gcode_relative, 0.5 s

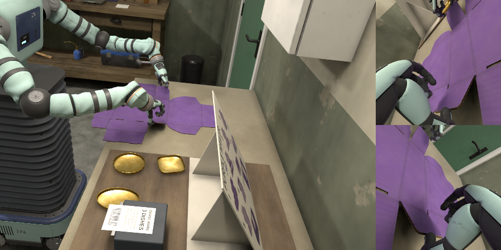R 629 -147 43, 24 9 -97, 48 85 20, 28, tips 13 11 90, 13 68 92, 5 37 62. L 622 153 43, 24 -8 -97, -50 84 -20, 28, tips 12 -12 90, 13 -68 92, 5 -37 63. Base. Camera 718 -1155 657, 3 85 -53, 99 3 10

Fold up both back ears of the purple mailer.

T1 G91 G1 X0.6 Y-27.0 Z-18.6 A-0.1 B-0.3 C0.2 S26.4
T2 G91 G1 X0.6 Y26.1 Z-19.3 A0.0 B0.0 C0.0 S27.2
T2 M100 (thumb) -2.3 1.5 1.7
